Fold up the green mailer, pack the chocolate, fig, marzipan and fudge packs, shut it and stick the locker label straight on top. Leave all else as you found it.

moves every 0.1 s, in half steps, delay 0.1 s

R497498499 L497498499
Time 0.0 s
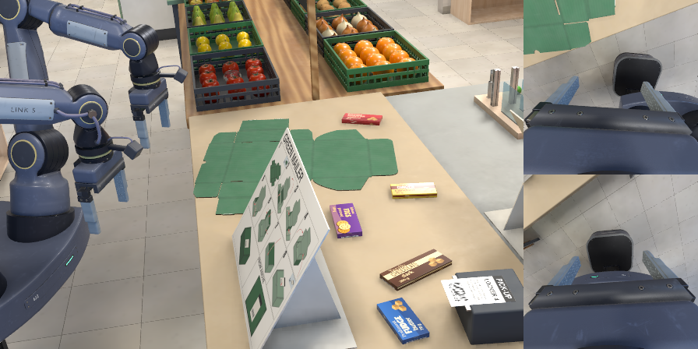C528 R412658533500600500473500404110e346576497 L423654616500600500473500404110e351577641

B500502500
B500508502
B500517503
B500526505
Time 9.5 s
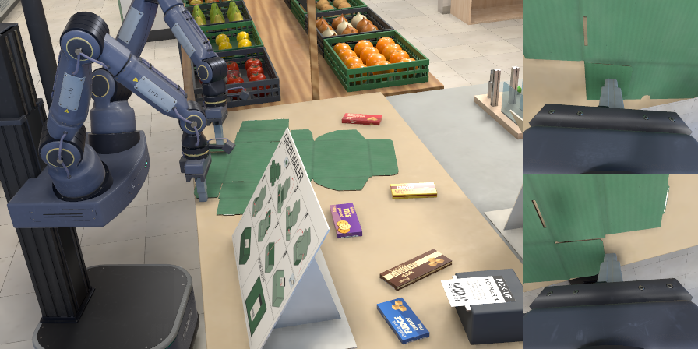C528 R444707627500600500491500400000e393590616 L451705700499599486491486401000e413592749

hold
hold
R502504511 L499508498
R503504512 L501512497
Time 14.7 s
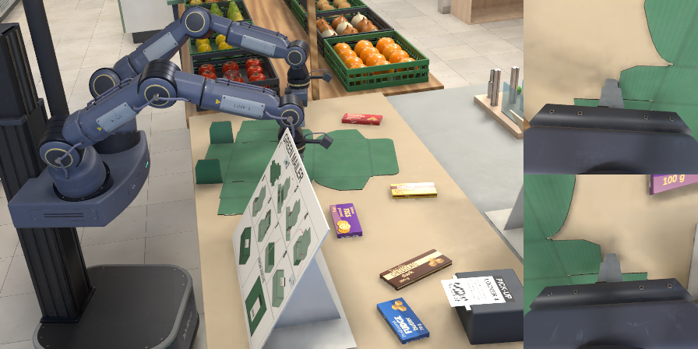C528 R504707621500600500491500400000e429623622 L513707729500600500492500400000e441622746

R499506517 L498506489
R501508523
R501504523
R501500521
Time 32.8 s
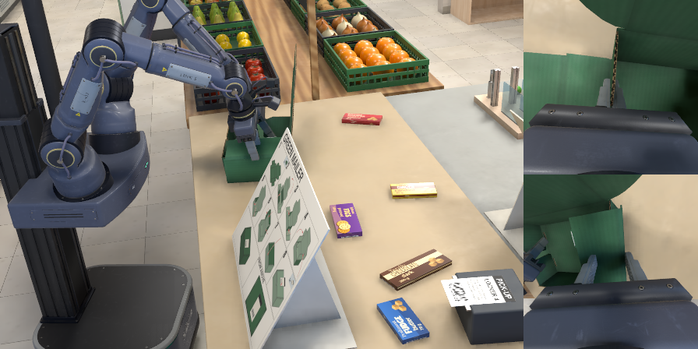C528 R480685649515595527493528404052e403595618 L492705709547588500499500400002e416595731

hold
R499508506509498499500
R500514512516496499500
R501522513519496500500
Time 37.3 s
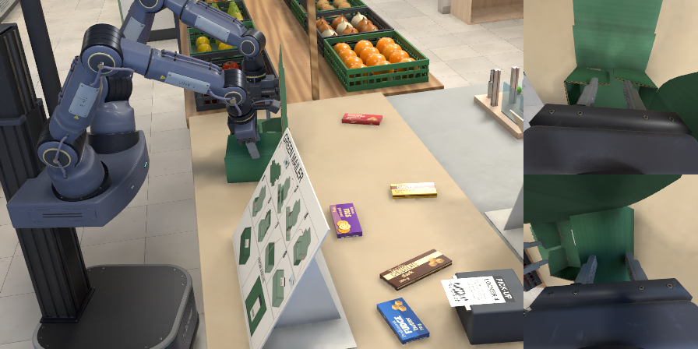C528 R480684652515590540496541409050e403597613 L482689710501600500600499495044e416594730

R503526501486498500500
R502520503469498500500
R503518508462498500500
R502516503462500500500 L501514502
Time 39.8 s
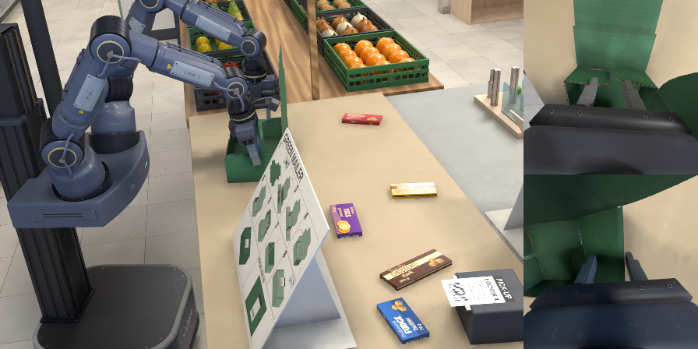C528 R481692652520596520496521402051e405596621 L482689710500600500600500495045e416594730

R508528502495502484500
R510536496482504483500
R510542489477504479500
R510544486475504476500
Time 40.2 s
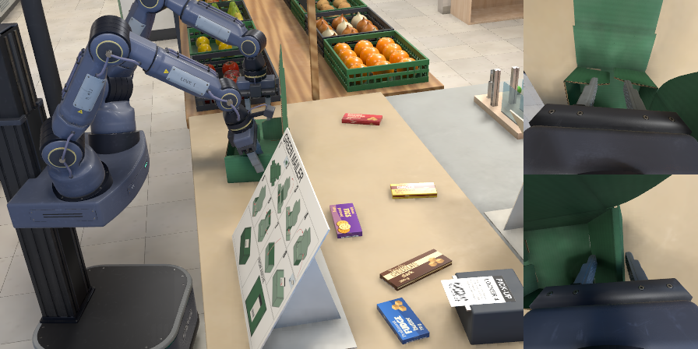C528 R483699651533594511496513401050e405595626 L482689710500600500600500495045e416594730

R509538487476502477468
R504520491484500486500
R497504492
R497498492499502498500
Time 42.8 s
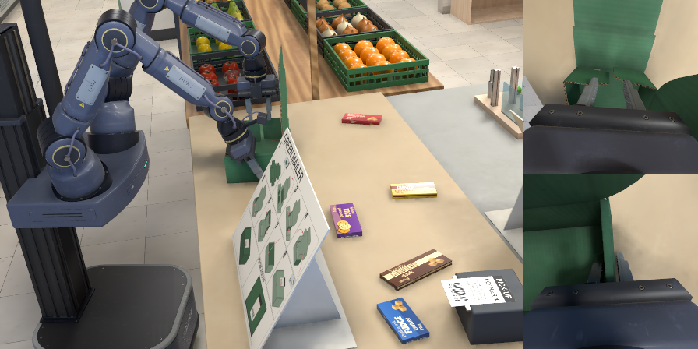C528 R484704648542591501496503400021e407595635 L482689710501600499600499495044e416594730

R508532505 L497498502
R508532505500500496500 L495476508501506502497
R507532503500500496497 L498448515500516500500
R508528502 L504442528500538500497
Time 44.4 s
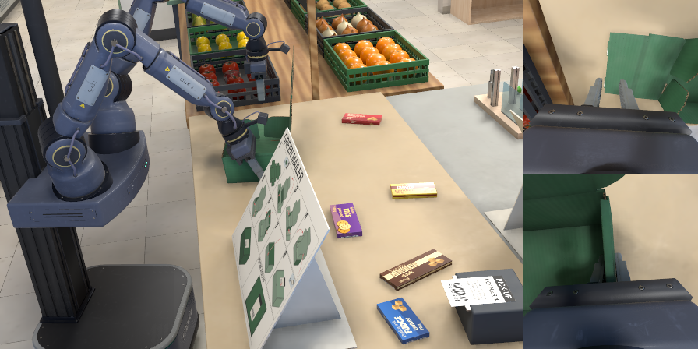C528 R484704648542591501497503400014e406595635 L484690752500600499496499400029e415596759

L499528532
L500504504502500499497
hold
L500498500500498500497
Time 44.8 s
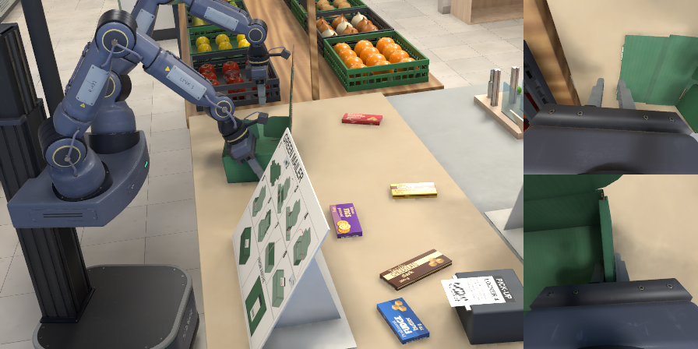C528 R484704648542591501496503400012e406595635 L484694756500600500495500400023e416597760

hold
L500500500500500500497
L499500498
L499500498500500500497
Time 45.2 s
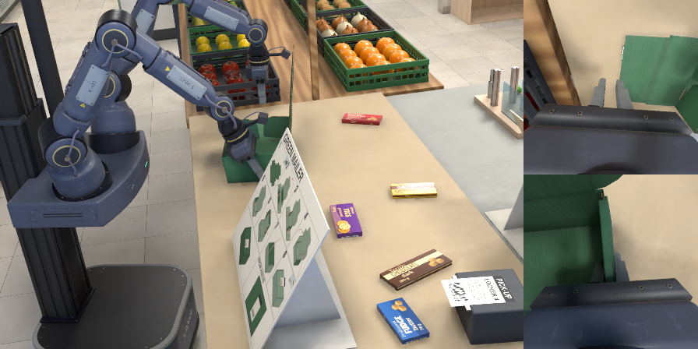C528 R484704648542591501496503400012e406595635 L484694756500600500496500400017e416597760

hold
L500500500500500500497
hold
L501500497500500500497
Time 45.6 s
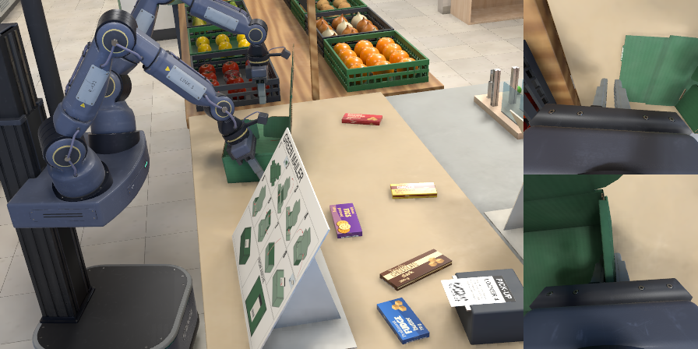C528 R484704648542591501496503400012e406595635 L484694756500600500496500400011e416597760

L502500496
L501500497500500500497
hold
hold
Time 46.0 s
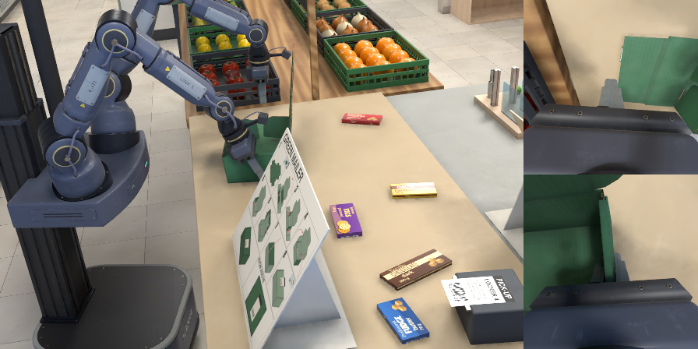C528 R484704648542591501496503400012e406595635 L484694756500600500496500400000e416597760

L500534500
L501566497502502499500
L500570496
L501550494
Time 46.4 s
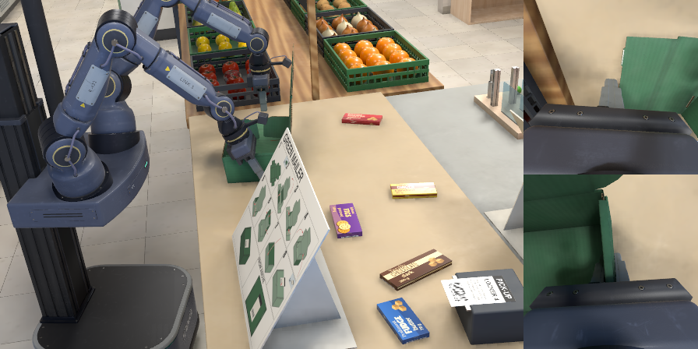C528 R484704648542591501496503400012e406595635 L484704755500600500495500400000e420600760

L500526493
L499510487
L498506482
L498506478
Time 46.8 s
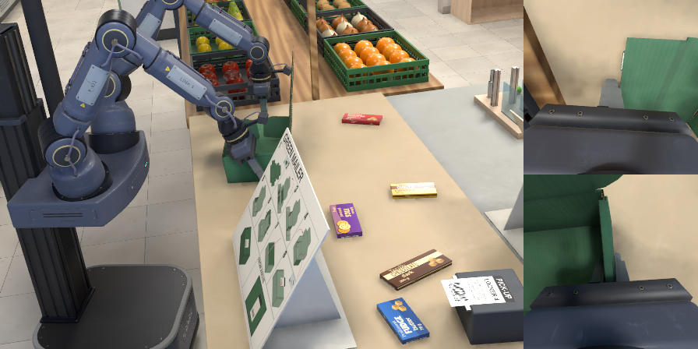C528 R484704648542591501496503400013e407595635 L485707755501600501495501400000e422601759

L497502481
L498496485496500500500
L499492491484500501500
L498484489472500501500
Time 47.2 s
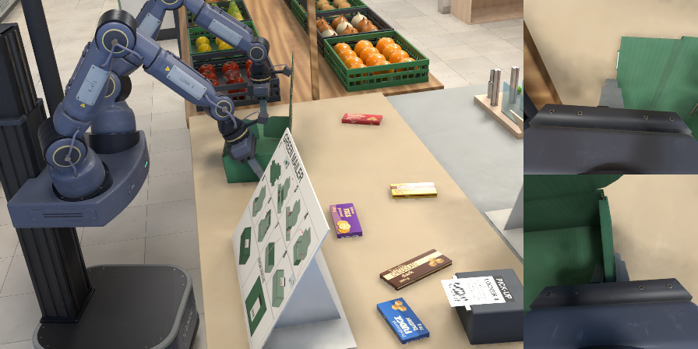C528 R484704648542591501496502400012e406595635 L484707753500600497495497400000e421601760

L499478487463500502500
L498474485462502503500
L499470479463502502500
L498466471465500501540
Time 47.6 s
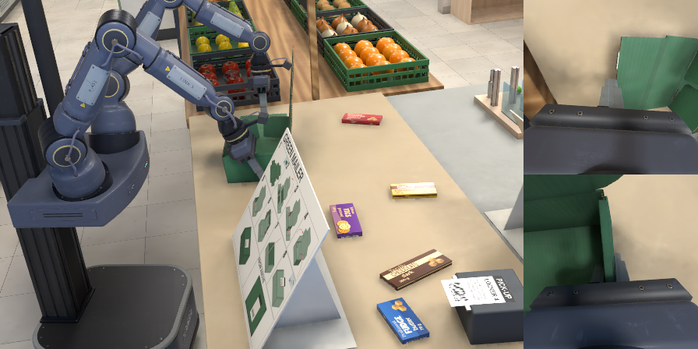C528 R484704648542591501496502400013e406595635 L484702752499596473495473404000e419603769

L497468457472500501540
L495476444479502501540
L495490432487502501540
L495498437494502502540
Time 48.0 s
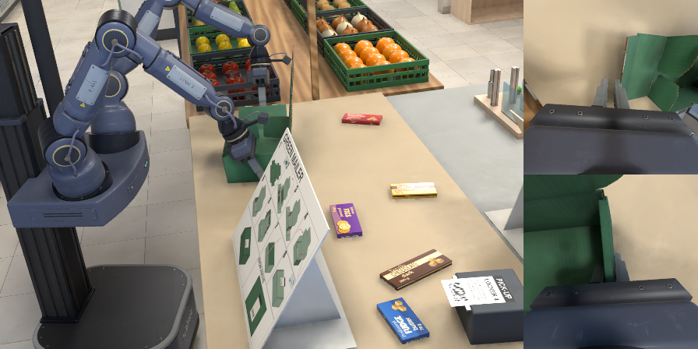C528 R484704648542591501496503400012e406595635 L484697743498591459496459409025e418603771

L497486447497500499527
L496472446
L496462453500500500500
L497458450
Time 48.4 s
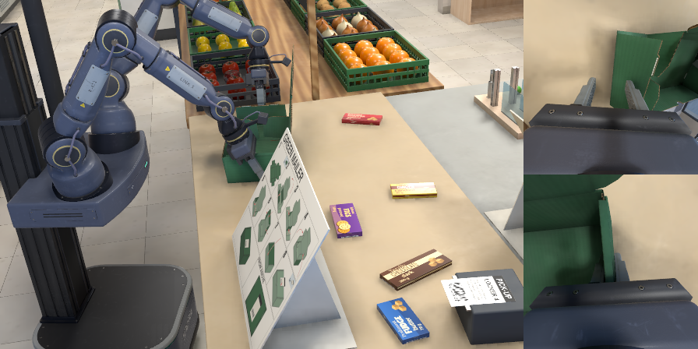C528 R484704648542591500496502400012e406595635 L483692734498591458496458409051e417601768

L495460437
L494468428
L494486423
L496502422
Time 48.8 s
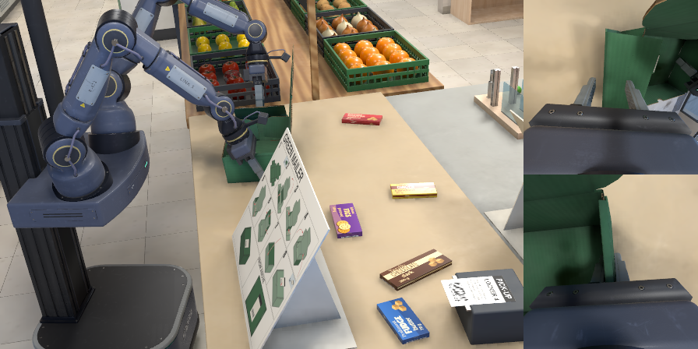C528 R484704648542591501496502400012e406595635 L483686719499591458496458409051e416598762

L498512426504498491500
L499518432510494482500
L503522456518492477500
L506530480526492477500
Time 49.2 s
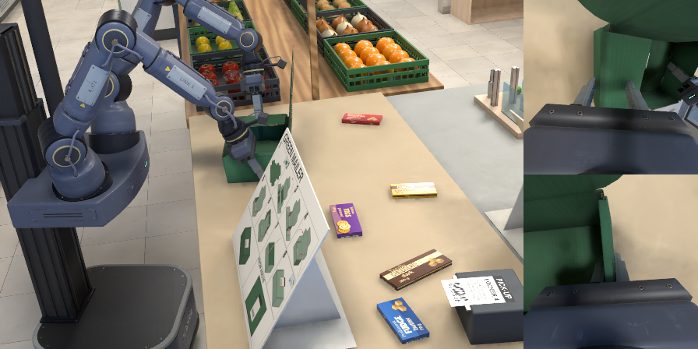C528 R484704648542591501496503400012e406595635 L483689706510593465495465406052e416595755

L510534496528492477500
L511536502528494477500
L511538510526496477500
L510540515524496475500
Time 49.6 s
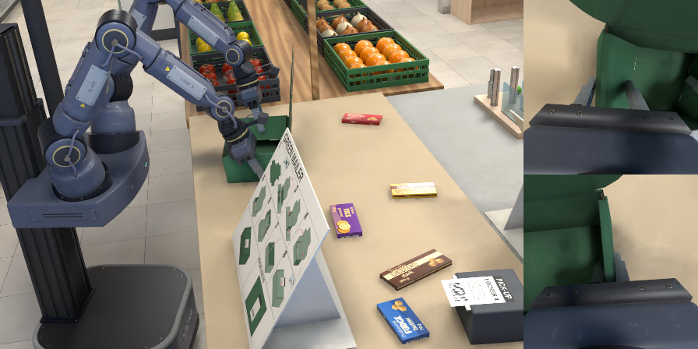C528 R484704648542591501496503400012e406595635 L485697706527595484495485401052e414593744

L511540517524498475500
L509538514523500476466
L505522511514500484500
L501504509
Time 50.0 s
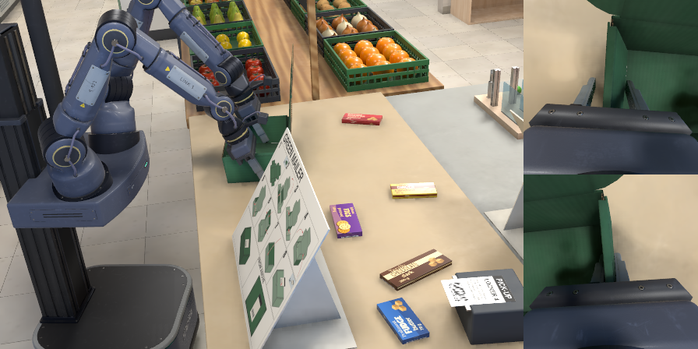C528 R484704648542591501496503400012e406595635 L486704708541591497494499400051e413593730

L499498510
L500496507
hold
L500498504501500497500
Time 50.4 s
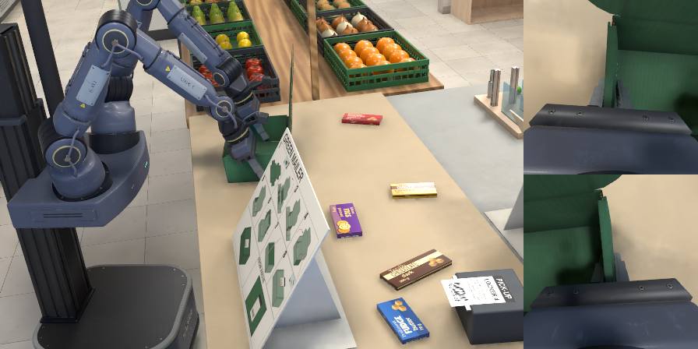C528 R484704648542591501496503400012e406595635 L486703709542591498495500400018e413592730

L500498504501500497496
hold
L500498504502498499495
hold
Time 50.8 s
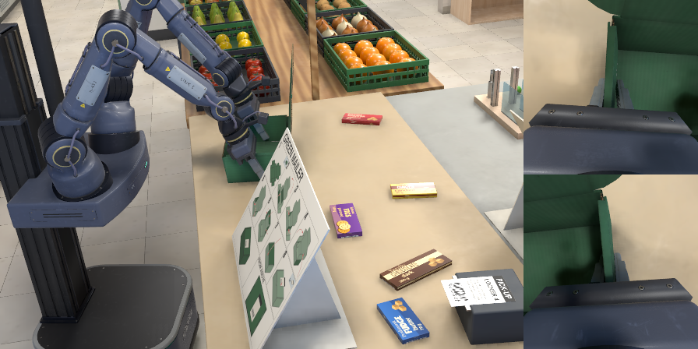C528 R484704648542591501496503400012e406595635 L486703709542591498495500400015e412592730

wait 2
L501504502
L503512501
L503516501500500500493
L503516501500500500493
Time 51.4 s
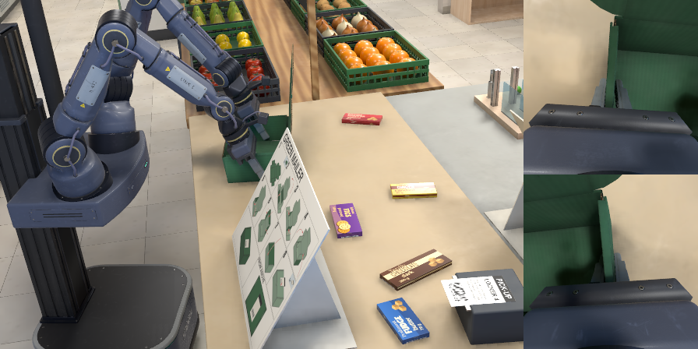C528 R484704648542591501496503400012e407595635 L486703709543590498495500400015e413592730

L504514502501500502493
hold
L503514501502502499493
L502514499502502499495
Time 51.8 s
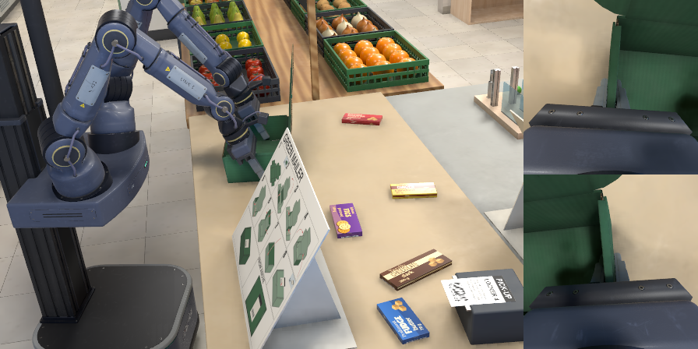C528 R484704648542591501496503400012e407595635 L486703710542591498496500400010e413592730

L502514496502502499495
hold
hold
hold
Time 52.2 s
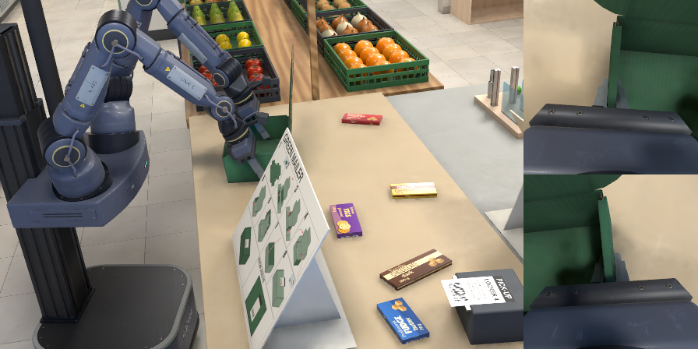C528 R484704648542591501496503400012e407595635 L486703710542591499496501400009e413593730

R502524499 L502518496499502498506
R501526497500502496500 L503524498
R500528496 L505528497
R501530497 L505532497502502499510
L505532497502502499504
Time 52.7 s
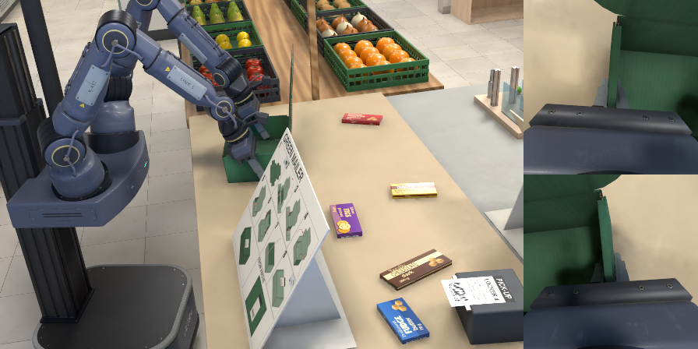C528 R484704648542591501496503400012e407595635 L486704710541591499495501400019e413593730

R501530497 L506528498
R501532497 L506528498500500496500
R501532497500500496512 L507528500500500496505
R501526497 L507522500
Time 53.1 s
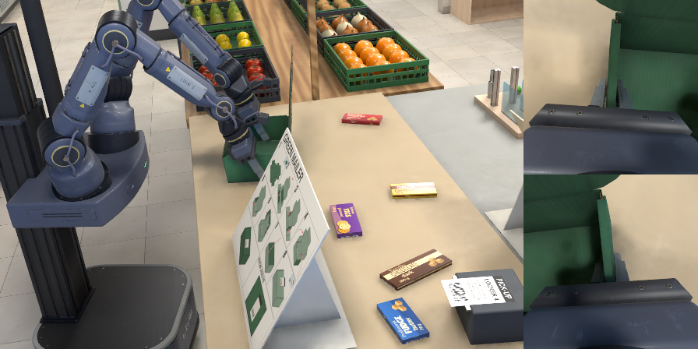C528 R484704648541591501496503400012e407595635 L486704710541591497495499400013e414593731

R500516496 L504514500
R498508497 L504506500
R498502497 L504498500
R498502497
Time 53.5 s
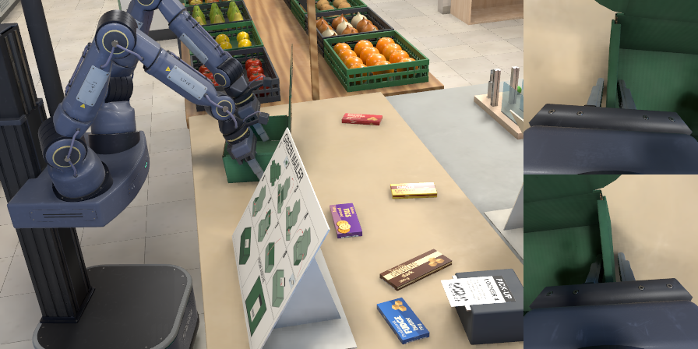C528 R484704648541591501495503400024e406595635 L486704710541591498495500400024e413593731

R498504497498500494500
L500502500
hold
hold
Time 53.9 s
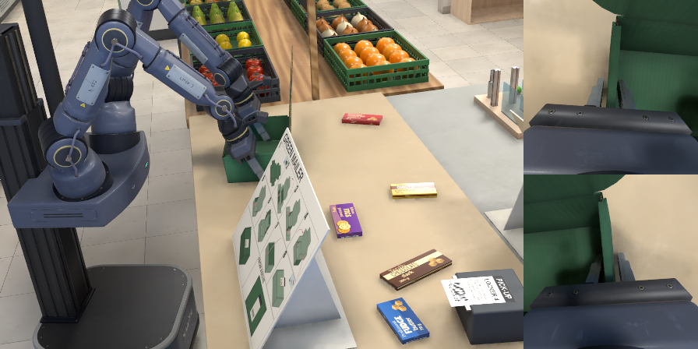C528 R484703648542591500495502400024e406594636 L487704710542591498495500400024e413592730

hold
R493506497497500499500 L496502500502498499500
R491504496494498499496 L494500502501496497496
L494500502
hold
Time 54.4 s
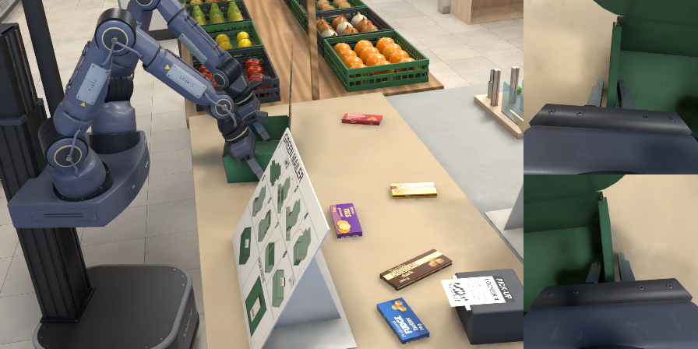C528 R484703647542591498496500400024e405594637 L486703710543590499496500400024e412592729

hold
R497504499501500497496 L498502501500500500496
hold
R499506498
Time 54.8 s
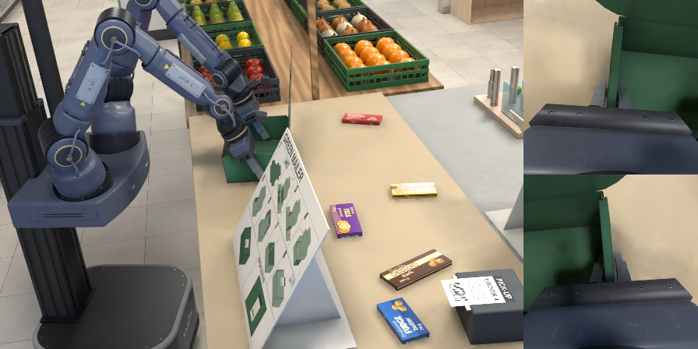C528 R484703647543590499496500400016e405594637 L486703710543590499497500400016e412592729

R499512498 L500508500
R499518498499500498496 L500514500500502500496
R499520498 L500514500
R499518498499500498497 L501512502500500500497
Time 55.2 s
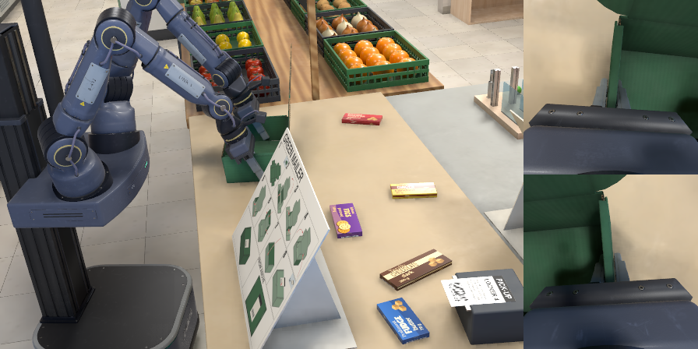C528 R484703647543590499496500400012e406594637 L486704710542591498496500400012e412592729

R499518498499500498500 L501512502
R500518496499500498497 L501512502501500497497
hold
hold
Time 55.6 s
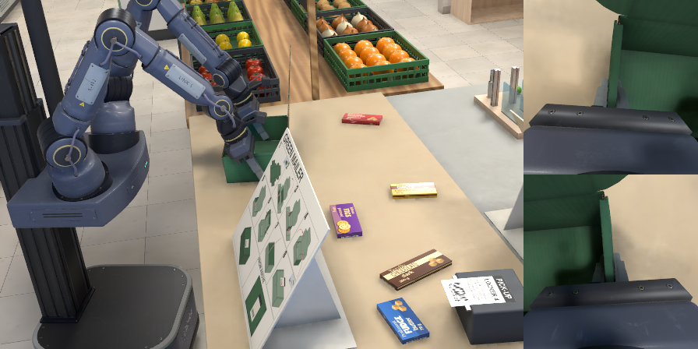C528 R484704648543590499496501400010e406594637 L486704710542591498496500400009e413592729

R501522497 L501516502
R501528497 L503522501
R502532496 L504526502
R502536496499500498503 L504530502501500497503
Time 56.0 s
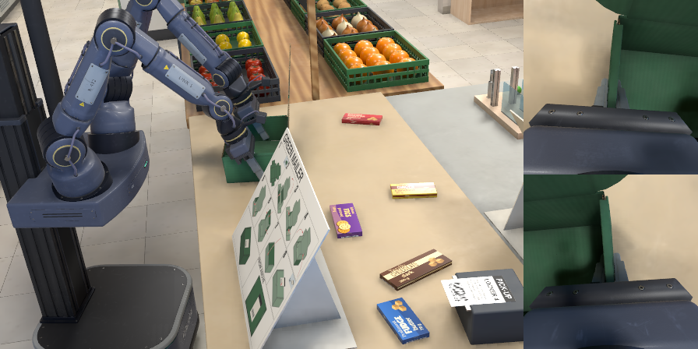C528 R484704648543590499496501400010e406594637 L486704710542591498496500400009e413593729

hold
R502538496 L504532502
L504534502
R504536495498500497511 L504532502501500497512
